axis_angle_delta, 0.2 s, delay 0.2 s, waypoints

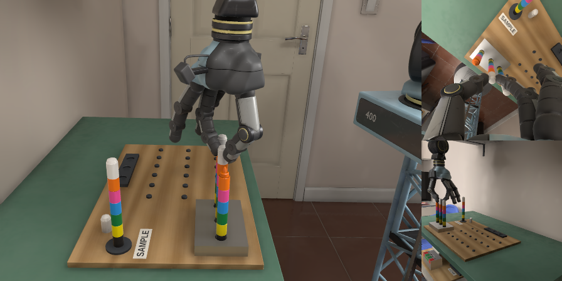R 536 62 182, 1 -2 -100, 49 -87 3, 10, tips 0 -17 174, 30 95 176, 0 16 177, -30 95 176. Camera 679 599 425, -20 -90 -39, -98 21 3

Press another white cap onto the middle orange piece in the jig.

position: 0.0 0.0 0.0; rotation: -0.66 -0.12 0.74 0.7; gripper: 2.2; thumb: 0.0 -0.8 0.0; index: 0.0 1.0 -0.5; middle: 0.0 0.7 0.0; ring: 0.0 1.0 -0.5
